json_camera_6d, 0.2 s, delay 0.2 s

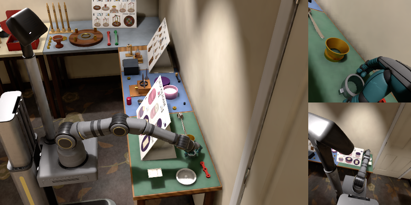R 203 272 1681, -10 66 75, 87 -30 39, 60, tips 12 3 105, 20 75 106, 5 76 105. Base. Camera 1275, 0 -79 -62
{"arm": {"position": [0.203, 0.272, 1.681], "rotation": [-0.481, -0.689, 0.542, 0.871, -0.304, 0.387], "gripper": 0.060, "thumb": [0.012, 0.003, 0.105], "index": [0.020, 0.075, 0.106], "middle": [0.005, 0.076, 0.105]}, "base": [0.000, 0.000, 0.000]}

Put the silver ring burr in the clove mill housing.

{"arm": {"position": [0.203, 0.273, 1.682], "rotation": [-0.474, -0.691, 0.545, 0.875, -0.299, 0.381], "gripper": 0.052, "thumb": [0.012, 0.007, 0.105], "index": [0.020, 0.071, 0.106], "middle": [0.005, 0.071, 0.105]}, "base": [0.000, 0.000, 0.000]}
